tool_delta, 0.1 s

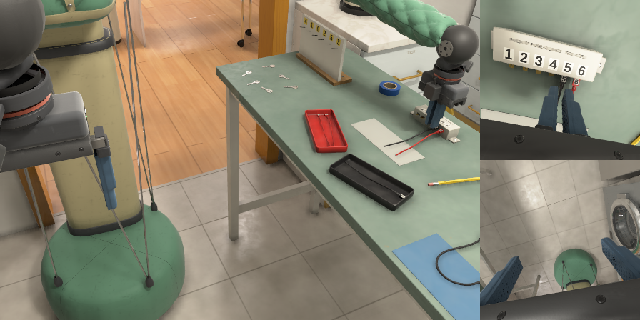R -199 327 340, 0 100 0, -94 0 -34, 110. L 499 615 967, 0 100 1, 41 1 -91, 8. Camera 660, 0 61 79, 100 0 0

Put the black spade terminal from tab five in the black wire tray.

R501499501500500500500 L500500501500500500501
